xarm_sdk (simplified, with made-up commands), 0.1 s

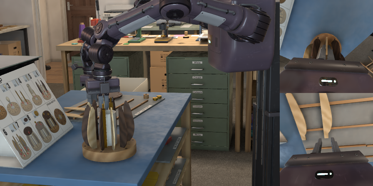R 597 -284 67, 0 -1 -100, -56 -83 0, 31. L 574 128 126, 0 0 -100, -99 -13 0, 4. Base. Camera 668 1697 574, -14 -96 -24, -99 15 -4
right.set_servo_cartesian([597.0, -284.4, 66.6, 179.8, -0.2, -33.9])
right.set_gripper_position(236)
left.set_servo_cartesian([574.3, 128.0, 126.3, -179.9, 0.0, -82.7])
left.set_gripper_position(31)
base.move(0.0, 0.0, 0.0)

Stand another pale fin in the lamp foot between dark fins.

right.set_servo_cartesian([596.9, -284.4, 66.6, 179.8, -0.2, -33.9])
left.set_servo_cartesian([574.1, 128.1, 124.7, -180.0, -0.1, -82.7])
left.set_gripper_position(0)
